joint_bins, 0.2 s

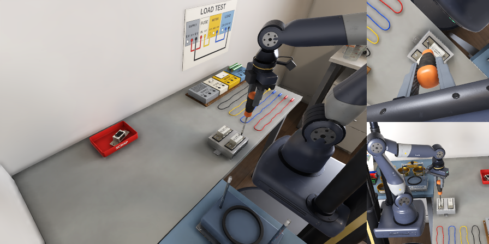R joints -18 -8 113 -1 76 139, 281 69 224, -1 -2 -100, -86 52 0, 29. Torso joints 451. Base. Camera 51 693 637, 50 -57 -65, -72 -69 5

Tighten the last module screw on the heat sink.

127 127 129 127 126 43 1 128 128 128 128
